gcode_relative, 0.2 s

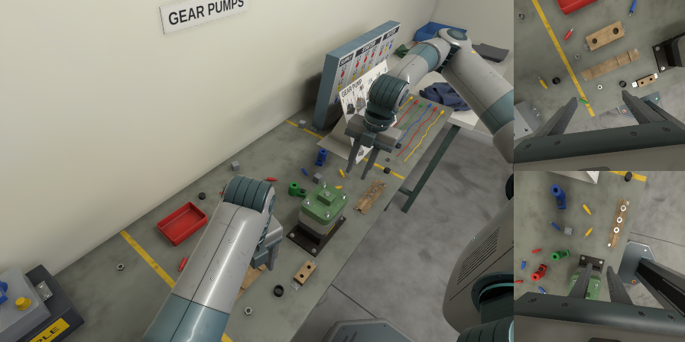R 437 -158 192, 0 1 -100, -100 -9 0, 36. L 464 298 171, 0 -1 -100, -26 -96 1, 108. Base. Camera 271 525 777, 45 -57 -69, -76 -65 4

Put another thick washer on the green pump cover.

T1 G91 G1 X-14.6 Y-39.8 Z-22.6
T2 G91 G1 X-0.1 Y-0.3 Z0.1
